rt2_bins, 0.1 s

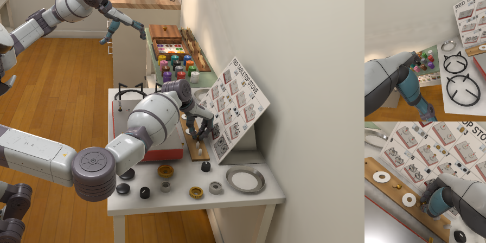R 916 -53 33, 0 0 -100, 99 16 0, 3, tips 22 46 152, 34 70 155, 9 68 154. L 643 415 243, 1 0 -100, -94 -34 -1, 119, tips 21 44 131, 30 -159 131, 6 -159 133. Base. Camera 576 -1195 843, 19 82 -53, 98 -18 8

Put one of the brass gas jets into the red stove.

0 125 127 135 128 128 131 255 128 128 128 128 128 128 128 128 128 128 128 128 128 128 128 0 128 125 131 128 131 130 128 131 130 128 128 128
